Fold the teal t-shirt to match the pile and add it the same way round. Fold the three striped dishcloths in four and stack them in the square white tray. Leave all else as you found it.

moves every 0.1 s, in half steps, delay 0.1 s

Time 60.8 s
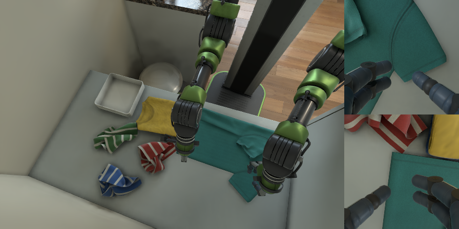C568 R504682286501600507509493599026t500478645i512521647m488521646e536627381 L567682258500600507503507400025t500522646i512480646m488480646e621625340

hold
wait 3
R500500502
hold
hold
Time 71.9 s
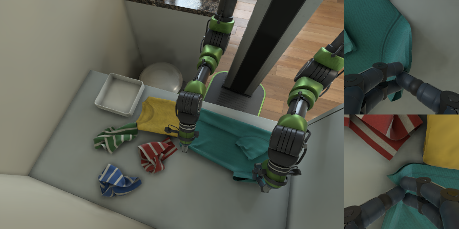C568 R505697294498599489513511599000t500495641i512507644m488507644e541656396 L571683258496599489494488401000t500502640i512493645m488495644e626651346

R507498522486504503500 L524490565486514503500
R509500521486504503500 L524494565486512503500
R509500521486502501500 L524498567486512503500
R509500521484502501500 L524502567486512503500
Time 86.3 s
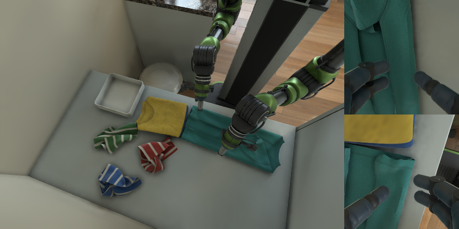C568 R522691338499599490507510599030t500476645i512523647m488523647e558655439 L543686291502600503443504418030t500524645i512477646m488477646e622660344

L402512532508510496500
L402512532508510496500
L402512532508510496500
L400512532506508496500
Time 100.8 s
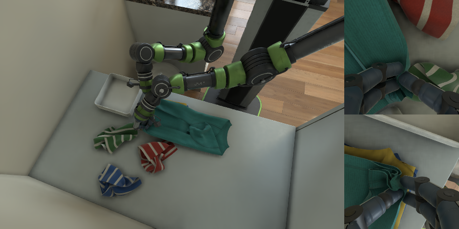C568 R465694350500600500492500600000t500493644i512507647m488507647e536672401 L458694313478595480429470436000t500505641i512493644m488492645e568636346

hold
L500510502
Rt500528483
R498508502 Li500517492
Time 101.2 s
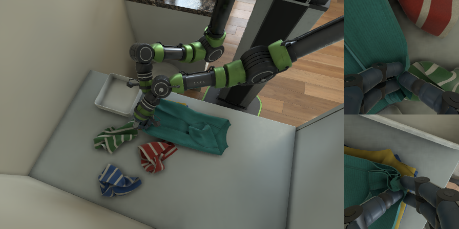C568 R465694350499600499492501600000t500494644i512507647m488507647e536671401 L457694313477595479429469437000t500505641i512493644m488492645e567634347

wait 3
R498500502 L502504502
R498492504 L502496504
R498484506 L500486506
R500476508 L500478508
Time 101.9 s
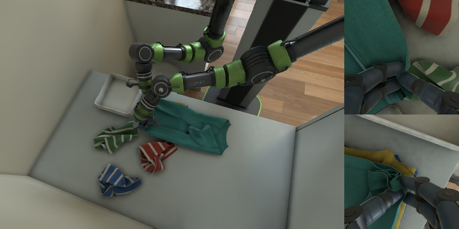C568 R465694350500600500492500600000t500494644i512507647m488507647e536672401 L457694313477595479429469437000t500505641i512493644m488492645e568635347

R503474510 L503476510
R505476510 L505476510
R503484510 L504484508i500517491
R501492510 L502490508
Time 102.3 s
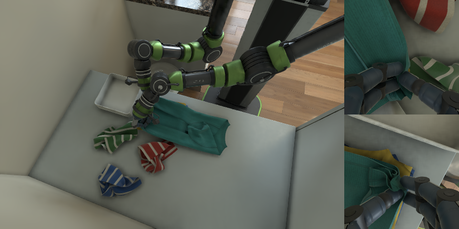C568 R464690351500600500492500600000t500494644i512507647m488507647e535672400 L457691315477595479429469437000t500505641i512494644m488492645e568636347

R501504510 L502502508
R501514510 L501510510
R500518508 L500516508
R500518508 L500516508
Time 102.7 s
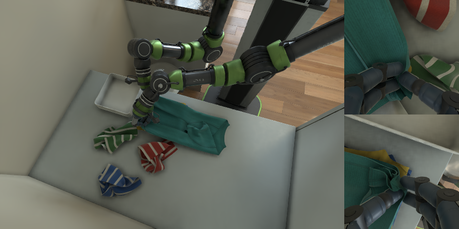C568 R464691353500600500492500600000t500494644i512507647m488507647e535672401 L457691316477595479429469437000t500505641i512494644m488492645e568636348

R502512506 L502512506
R502508504
hold
hold
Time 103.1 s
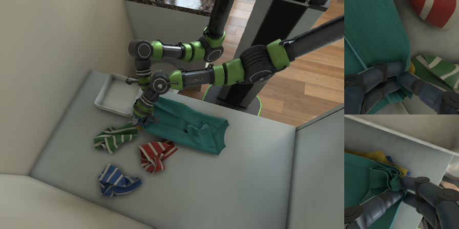C568 R464693353500600500492500600000t500494644i512507647m488507647e536672401 L457693316477595479429469437000t500505641i512494644m488492645e568635348

hold
R502498502t500527483i500477487m500476487 Li500517492
Rt500518490i500486492m500485492 L502498500502500498500t500489494i500509495m500510494
R502498504t500498498i500503498m500503498 L502496498t500506501i500494500m500496499
R502496504t500483501i500516500m500516500 L500496498504498498500t500518504i500484502m500485501
Rt500480502i500517500m500518500 L500496498t500521504i500483502m500483502
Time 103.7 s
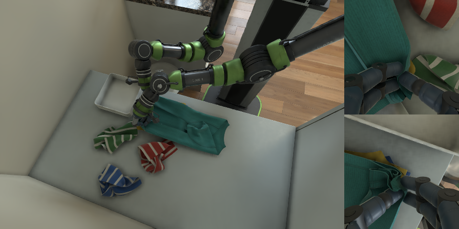C568 R464693353500600500492500600000t500493644i512508646m488508647e536672401 L457693316478595480429470437000t500506641i512492644m488492644e567634348

R502496504t500482502i500515501m500516501 L500494498504498498500t500516503i500486502
R502496504t500493501i500507500m500507500 L502496498502498496500t500506501i500489502m500489502
R502496506t500499500i500502500m500501500 L502496498502498496500i500491502m500491502
L502496498502498496500m500492502
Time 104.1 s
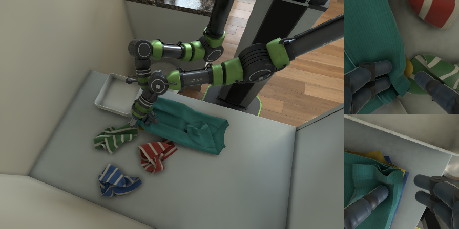C568 R464693354500600500492500600034t500474646i512524647m488525647e536672401 L456692316479596481429472435030t500526645i512478646m488478646e566632348

R502496504i500499500 L502496498504498496500i500494501
R502496504 Li500495501m500494501
R502496504 L502496498504498498500m500495501
R502496504 L502498498502498498500
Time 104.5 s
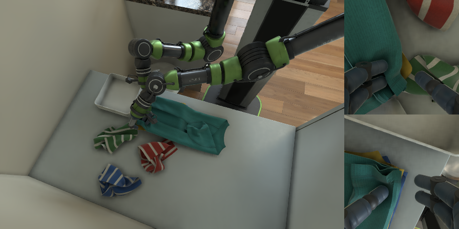C568 R464693354500600500492500600032t500474646i512524646m488524647e537672401 L456692315481597482429474434035t500525645i512474647m488474647e564630347

L502496498502498498500i500498501m500498501
Li500499501
Lm500499500
Li500501500m500501500
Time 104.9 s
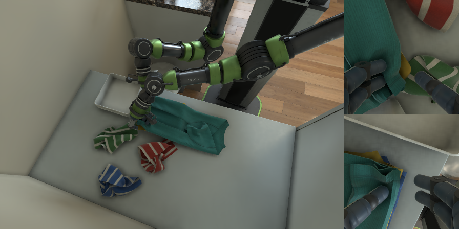C568 R464692355500600500492500600032t500475646i512524646m488524647e537672401 L455691315483597483430476433036t500525645i512472647m488472647e563628347

Li500501500
Li500502500m500501500
L502498502m500502500
Li500502500
Li500502499m500502500
Li500502499
Lm500502499
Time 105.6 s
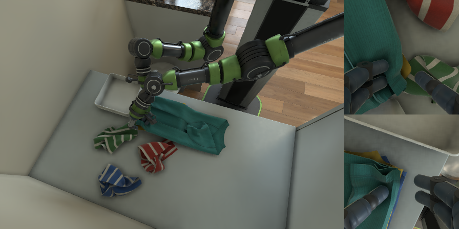C568 R464692355500600500492500600032t500475645i512524646m488524647e537672401 L455692315483597483430476433033t500525646i512476647m488475647e562627347

R504494502 L504494500
R504486502498498498500 L506486500500498500500
R506476504496498498500 L510476499500496500500m500499500
R506466504494496498500 L512466499m500499500
R508460506494496500500 L514460497500494500500
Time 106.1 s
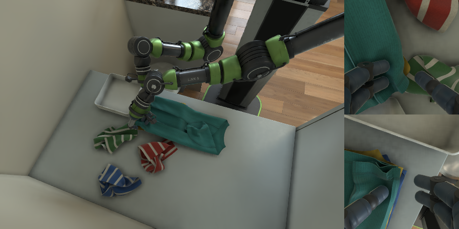C568 R464690355500600499491501600032t500475645i512524646m488524647e536672401 L456690315483597483430476432032t500525646i512476646m488476646e563628347

R508458506494496500500 L514456497
R508458506494496500500 L514458497500494500500
R506462504494498498500 L514462497
R506466504494498498500 L512466497500496500500
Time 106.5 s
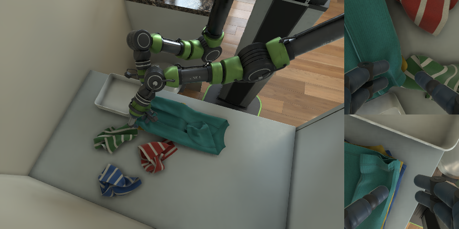C568 R465684356500600495489505599032t500475645i512524646m488524647e535671401 L457684314483597483432476431032t500525646i512476646m488476646e565631347

hold
hold
hold
hold
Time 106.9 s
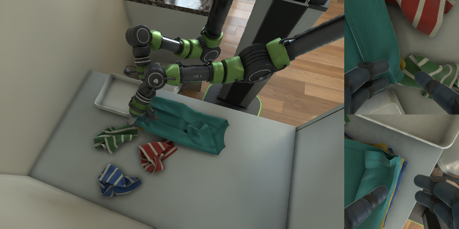C568 R466681356501600493488507599032t500475645i512524646m488524647e533671400 L458680314484597483433476430032t500525646i512476646m488476646e565632347

Rt500503500i500498500m500497500 L502498502502498502500t500497500i500502500m500502500
Rt500504499m500497499 L502498502504496504500t500497499
Rt500511497i500491498m500491498 L502500502506492506500t500488496i500509498m500508498
Rt500504499i500497499m500497499 L504502502510490507500t500497500i500502500m500502500
Rt500509497i500493498m500493498 L504502502517484511500t500491497i500507498m500507498
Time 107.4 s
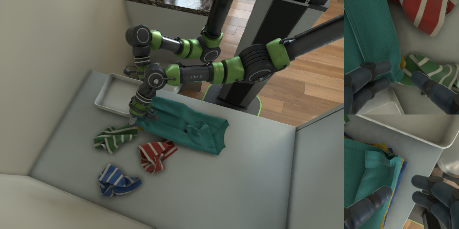C568 R466681356501600493488507599020t500482644i512519646m488519645e533671400 L458681314483597484435477427021t500518643i512481646m488480645e566632347

Rt500495502i500503501m500503501 L504502502521480515500t500505502i500497501m500498501
Rt500495502 L502502502527476518500
L502502504531472520500
L500500502533470522500
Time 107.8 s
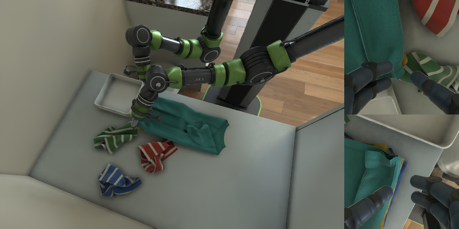C568 R466681356501600493488507599023t500479645i512520646m488520646e533671400 L458681315476597494445481419024t500521645i512480646m488480646e567633346

L500498500535468522500
L500498498535466522500
L500496498535466522500
L500494496533466520500
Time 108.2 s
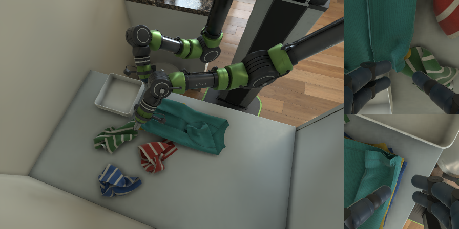C568 R466681356501600493488507599025t500478645i512521646m488521646e533671400 L457681315465593506462492408026t500522645i512479646m488479646e569636343

L500492494533466520500
L500492492533464520500
L500492492535464520500
L499488488535464522500
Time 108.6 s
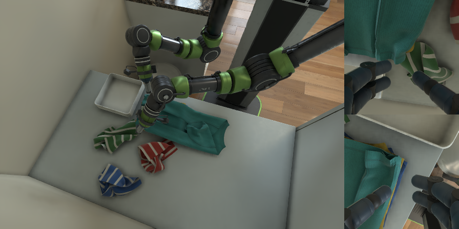C568 R466681356501600493488507599025t500478645i512521646m488521646e533671400 L457681314453587515480506402026t500522645i512479646m488479646e571638341

L501488486533464520500
L501486486533464520500
L503486484533464520500
L503486482533464520500
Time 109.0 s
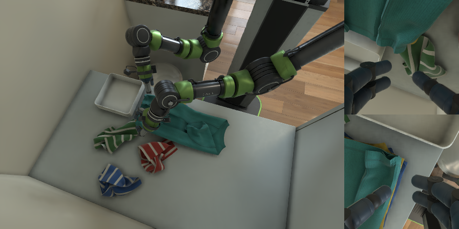C568 R466681356501600493488507599025t500478645i512521646m488521646e533671400 L456679312441578520497522403026t500522645i512479646m488479646e573640339

L503484480533464520500
L503484478533464518500
L505486476533464518500
R504498498 L506484474533462518500
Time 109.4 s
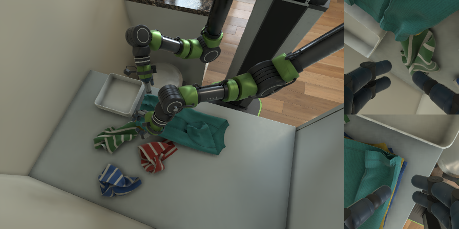C568 R466681356501600493488507599025t500478645i512521646m488521646e533671400 L456676309429568520512540409026t500522645i512479646m488479646e576642338

R506498496500498500500 L508486471531462518500
R508496494500496500500 L510484471531462516500
R510496491500494502500 L512486469531464516500
R511496487500494502500 L512486467533464516500
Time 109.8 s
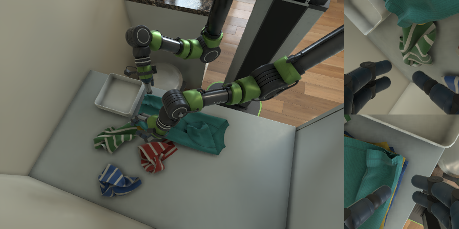C568 R466681355501600493487507599025t500478645i512521646m488521646e533671400 L456674304420558515525556421026t500522645i512479646m488479646e578644336

R515496483500492502500 L512486467533462516500
R517496481502490500500 L514488467533462516500
R519496479502490500500 L516488465531462514500
R521494477502488500500 L520490463531462514500
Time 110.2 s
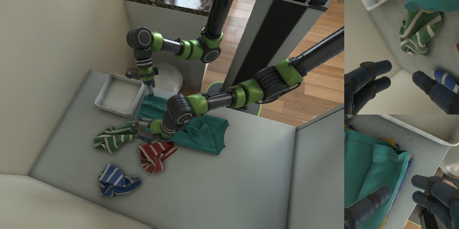C568 R468681352501600494483506598025t500478645i512521646m488521646e533671400 L458672299413548508534571439026t500522645i512479646m488479646e581646335

R525494475502488500500 L522490463531462514500
R526494472502486502500 L522492463533462514500
R528496472502486502500 L524494463533462514500
R530496470500484502500 L526494460533462512500
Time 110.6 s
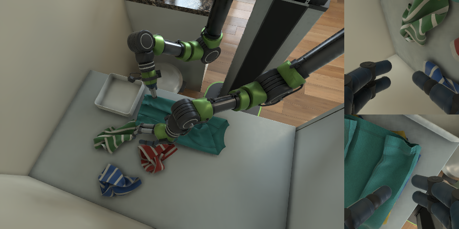C568 R471680348501600495477505597025t500478645i512521646m488521646e533671399 L460671293409541497539583459026t500522645i512479646m488479646e583648333

R534496468500482500500 L528494462531462512500
R536496468502482500500 L530496462531462512500
R538498466502482500500 L532498462531462512500
R540498466502480502500 L534502462531462512500
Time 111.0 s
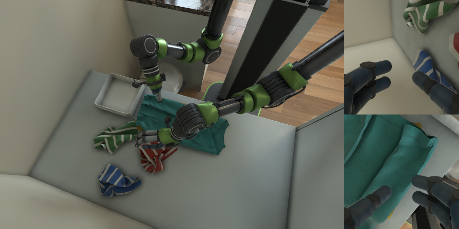C568 R476680344501600496468504595025t500478645i512521646m488521646e533671398 L464670286408537485539590482026t500522645i512479646m488479646e586650332

R542498466502480502500 L534502462533462510500
R544498465502478502500 L534502464533462510500
R544498467502480500500 L534504466531464508500
R533500476502484500500 L527504476522474507500
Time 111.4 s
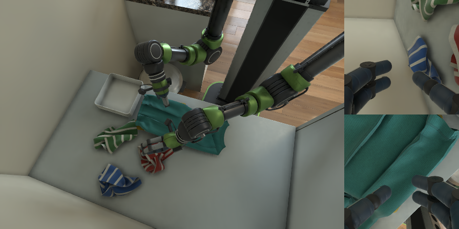C568 R482680338500600498458502591025t500478645i512521646m488521646e534671397 L469671280411536472535593506026t500522645i512479646m488479646e589651331

R521500487 L517502487
hold
hold
hold
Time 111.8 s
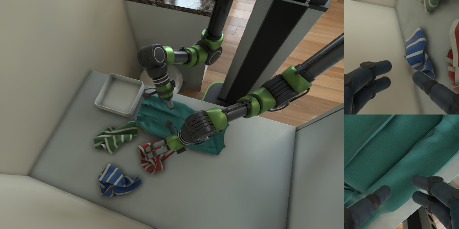C568 R485680336500600499453501588025t500478645i512521646m488521646e534671397 L472671278413536467532593516026t500522645i512479646m488479646e591652331

R518498491500494500500 L516500491508488504500
R533500480500486502500 L527504480518476505500
R546502471502480502500 L536508472526466506500
R552502467502478502500 L542510469530464506500
R554504469502476502500 L544512471532464506500
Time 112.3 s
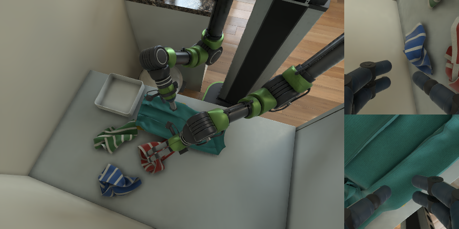C568 R488680333500600499448501585025t500478645i512521646m488521646e534671397 L474672275415537462529592525026t500522645i512479646m488479646e592653331

R556504469502476502500 L545514473532464506500
R558506471502476502500 L545514475532462506500
R561506472502476502500 L547514477532462506500
R561508474502474502500 L549516479532462506500
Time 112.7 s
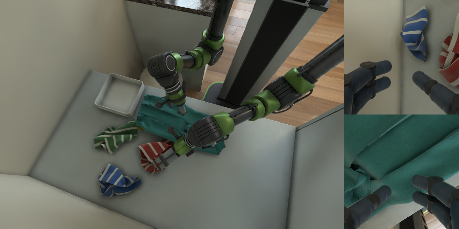C568 R497681328499600501438499578025t500478645i512521646m488521646e535671396 L481674270423542452519587546026t500522645i512479646m488479646e595655330

R563510476502474502500 L549518481532464506500
R563510478502474502500 L549518483532464506500
R563510480502474502500 L549520485532464504500
R563512482502476502500 L551522489532464502500
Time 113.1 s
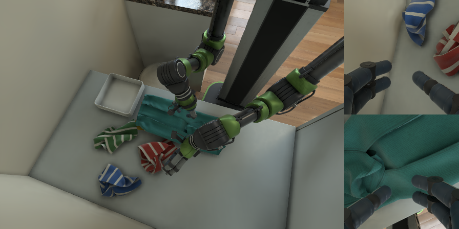C568 R506683324497600502428497569025t500478645i512521646m488521646e537671396 L488677267431548446505578563026t500522645i512479646m488479646e598657330

R563512482502476502500 L552522491532464502500
R563514484502476502500 L552520493532464502500
R561514486500476502500 L552522495532464502500
R561514488500476504500 L552522497532464502500
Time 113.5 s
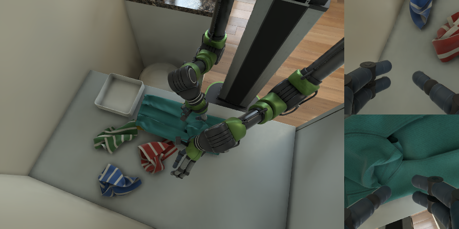C568 R515685321496600503419495559025t500478645i512521646m488521646e538671396 L496681265442557442491566575026t500522645i512479646m488479646e601658330

R560516491500476504500 L552522499532464502500
R560516493502476502500 L550522503532466502500
R558518495502476502500 L550522505534466500500
R556518497502478502500 L551524509534466500500
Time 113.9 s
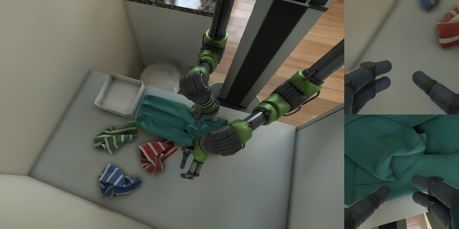C568 R524687320493600503412493548025t500478645i512521646m488521646e540672397 L504685265452567443475552582026t500522645i512479646m488479646e604660330

R556518499500478502500 L551522509534466500500
R554516499500480502500 L549522513534466498500
R552516501500480502500 L549520515534468498500
R550516501500480502500 L549520519534468498500
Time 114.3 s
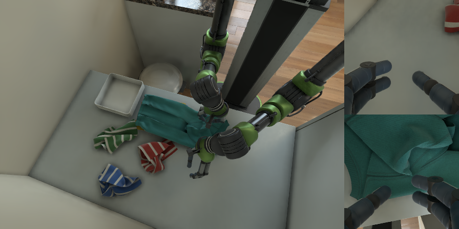C568 R533690319492600503407491537025t500478645i512521646m488521646e541672399 L512689266462577448460537584026t500522645i512479646m488479646e607661330

R548516503502480502500 L547520519534468498500
R544516503502482502500 L547518521534468498500
R542516504502484502500 L546518525534468496500
R538516504500484502500 L546516527534470496500
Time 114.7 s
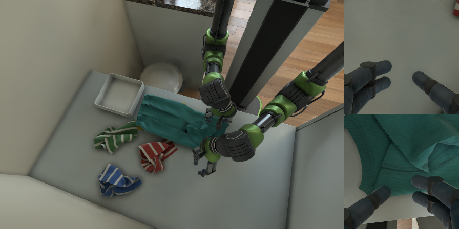C568 R540693319490599503404490527025t500478645i512521646m488521646e541672400 L519692269471586457446522581026t500522645i512479646m488479646e610663331

R536514506500486500500 L546514529534470496500
R534514506500486500500 L544512530534470496500
R532512506500488500500 L544514532534470496500
R528512504500488502500 L542512534534470494500
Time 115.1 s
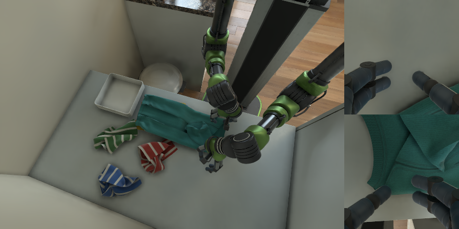C568 R545695319489599502402489519025t500478645i512521646m488521646e542672401 L526695273479593470433509574026t500522645i512479646m488479646e613664332

R524510505500490502500 L542510534534472494500
R520508505500492502500 L540508536534472494500
R516506505500494500500 L540508536534472494500
R514504503 L536504536532474494500
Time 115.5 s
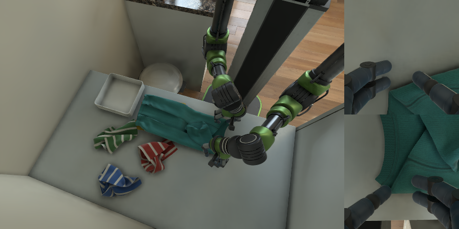C568 R549697320488599502402488513025t500478645i512521646m488521646e542672402 L533697279486598484423499563026t500522645i512479646m488479646e616665333

R510504503500496500500 L532502532530478494500
L526500529524482495500
R504500502 L521500523520486497500
L515500517514490497500
